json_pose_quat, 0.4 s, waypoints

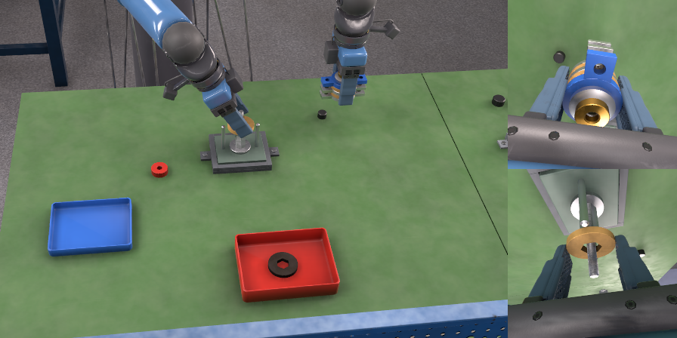R 450 -153 96, 24 44 -87, -88 48 0, 52. L 513 58 122, 0 0 -100, 87 -49 -1, 54. Base. Camera 1344 -830 1059, -56 45 -70, 60 80 4
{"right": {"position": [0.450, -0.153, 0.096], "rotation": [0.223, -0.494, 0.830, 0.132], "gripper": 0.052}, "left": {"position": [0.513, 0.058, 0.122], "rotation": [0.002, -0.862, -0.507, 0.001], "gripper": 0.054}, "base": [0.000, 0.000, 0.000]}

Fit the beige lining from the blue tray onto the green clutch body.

{"right": {"position": [0.450, -0.153, 0.072], "rotation": [0.224, -0.490, 0.832, 0.129], "gripper": 0.043}, "left": {"position": [0.512, 0.058, 0.124], "rotation": [-0.002, -0.862, -0.506, 0.000], "gripper": 0.044}}
